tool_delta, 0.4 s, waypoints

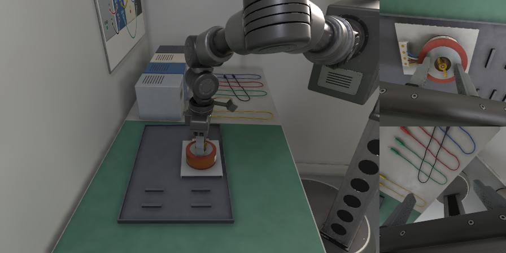R 277 291 1166, 0 100 0, 69 0 73, 110. L 22 490 623, 0 100 0, -17 0 -98, 46. Base. Camera 565, -1 56 83, 100 3 0

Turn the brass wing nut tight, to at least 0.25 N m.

R500500500 L500500500500500500454 B500500500
